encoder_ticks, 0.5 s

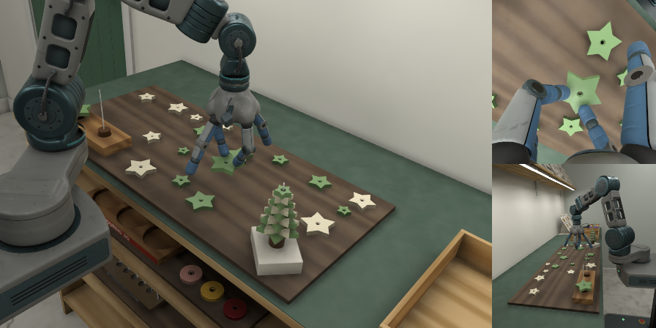R joints -43 85 11 109 0 60 -123, 446 -122 92, 1 -1 -100, 15 99 0, 25, tips 0 -21 158, 103 0 154, 0 23 158, -103 0 153. Torso joints 563. Base. Camera -202 -710 639, 64 54 -54, 67 -74 6
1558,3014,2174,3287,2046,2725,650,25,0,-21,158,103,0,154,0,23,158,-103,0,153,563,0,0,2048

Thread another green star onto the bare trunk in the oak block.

1435,3000,1996,3353,2043,2846,899,10,0,2,145,97,0,156,0,-11,137,-97,0,156,563,0,0,2048
